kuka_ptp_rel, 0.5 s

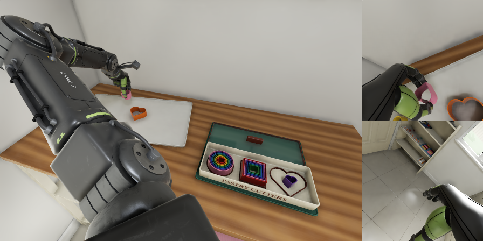R joints 80 104 -48 121 -98 91 -134, 327 -481 272, 1 0 -100, 87 -49 1, 96, tips 15 -12 123, 21 106 124, 4 106 125, -13 107 122, -28 104 102. L joints 43 123 -88 75 110 -27 24, 112 821 103, 0 0 -100, -36 -93 0, 38, tips 15 -21 124, 24 -74 125, 6 -73 125, -10 -41 57, -22 -41 52. Torso joints 350. Base. Head 65 41. Camera 54 78 527, 32 69 -65, 91 -42 0

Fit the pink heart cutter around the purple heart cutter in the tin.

R: PTP_REL {A1 -0.01, A2 -0.05, A3 0.04, A4 0.01, A5 -0.02, A6 0.06, A7 0.04}
L: PTP_REL {A1 8.49, A2 6.01, A3 3.15, A4 22.86, A5 -2.81, A6 0.39, A7 -18.34}
L: GRIP(22.8)
L: SET_ring({ring_x 0.4, ring_y -1.1, ring_z -0.8})
L: SET_little({little_x -0.5, little_y -1.3, little_z -1.1})
